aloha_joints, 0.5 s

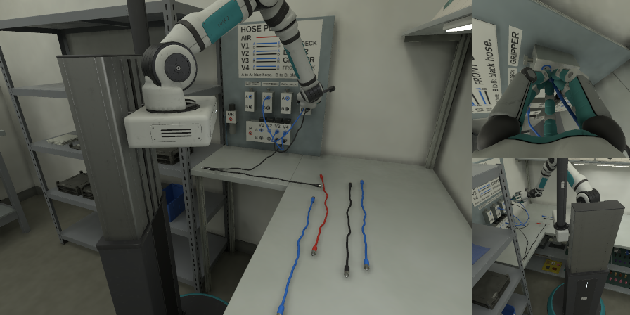R joints -33 50 95 -60 -51 -115, 581 536 315, 21 93 -30, -60 -12 -79, 9, tips 0 -13 147, 13 -4 147, 7 11 147, -9 7 146, -13 -6 147. Torso joints 895. Base. Camera 224 -713 530, 1 93 -37, 100 -2 -2
[-0.575, 0.871, 1.663, -1.039, -0.884, -2.007, 0.06, 0.000, -0.013, 0.147, 0.013, -0.004, 0.147, 0.007, 0.011, 0.147, -0.009, 0.007, 0.146, -0.013, -0.006, 0.147, 0.895, 0.000, 0.000, 0.000]

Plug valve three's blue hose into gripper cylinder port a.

[-0.596, 0.899, 1.603, -1.028, -0.859, -1.989, 0.01, 0.000, -0.013, 0.147, 0.013, -0.004, 0.147, -0.006, 0.004, 0.139, 0.015, 0.012, 0.139, -0.013, -0.004, 0.147, 0.895, 0.000, 0.000, 0.000]
